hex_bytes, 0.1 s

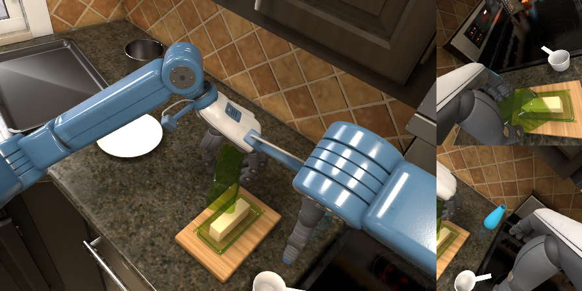R 225 503 329, 0 100 0, 69 0 72, 136, tips 21 -15 175, 30 148 177, 6 149 178, -18 150 173, -40 147 146. L 92 643 546, 0 100 1, -98 0 20, 54, tips 21 -28 177, 29 -103 178, 6 -104 178, -18 -103 173, -39 -101 155. Camera 1719, 8 71 70, 99 -10 0

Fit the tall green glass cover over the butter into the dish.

8018008008008008000008008008008008008008008008008008008008008008008837A180D7FF7FD900B62800800800800800800800800800800800800800800800
